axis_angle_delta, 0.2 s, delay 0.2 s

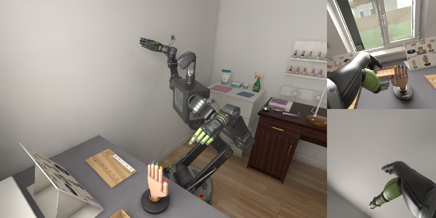R 272 -279 673, 88 39 27, 37 -92 14, 96, tips 15 -12 123, 21 106 124, 4 106 125, -13 107 122, -28 104 102. L 227 550 324, 61 -10 -78, -64 -65 -41, 28, tips 15 -17 124, 15 -77 125, 7 -44 74, -10 -41 66, -21 -40 59. Base. Camera 536 1161 789, -25 -87 -42, -96 27 1

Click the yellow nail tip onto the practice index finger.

done
